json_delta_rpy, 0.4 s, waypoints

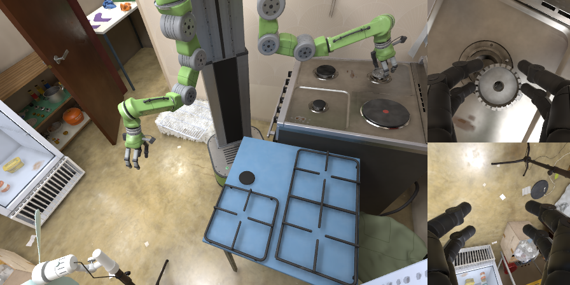R 387 -535 889, 25 -27 -93, 89 -32 33, 69, tips 18 -43 147, 18 42 147, -18 42 147, -18 -42 147. L 259 733 911, 8 42 -91, 98 -19 0, 43, tips 18 31 145, 18 -27 145, -18 -40 146, -18 40 146. Base. Camera 1053 -204 1659, -64 2 -76, 22 96 -16

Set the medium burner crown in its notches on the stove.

{"right": {"position": {"x": 0.1, "y": -0.4, "z": -0.3}, "rotation": {"roll": 0.6, "pitch": 0.0, "yaw": 0.1}, "thumb": {"thumb_x": 0.0, "thumb_y": -0.7, "thumb_z": -0.7}, "index": {"index_x": 0.0, "index_y": 1.1, "index_z": 0.2}, "middle": {"middle_x": 0.0, "middle_y": 1.1, "middle_z": 0.2}, "ring": {"ring_x": 0.0, "ring_y": -1.1, "ring_z": 0.2}}, "left": {"position": {"x": -25.9, "y": 16.3, "z": -9.3}, "rotation": {"roll": 0.0, "pitch": 0.2, "yaw": 2.4}, "thumb": {"thumb_x": 0.0, "thumb_y": -0.2, "thumb_z": 0.0}, "index": {"index_x": 0.0, "index_y": -0.6, "index_z": 0.1}, "middle": {"middle_x": 0.0, "middle_y": 13.0, "middle_z": -1.8}, "ring": {"ring_x": 0.0, "ring_y": -13.2, "ring_z": -1.9}}, "base": {"forward": -0.1, "left": -0.2, "turn_left": 0.0}}
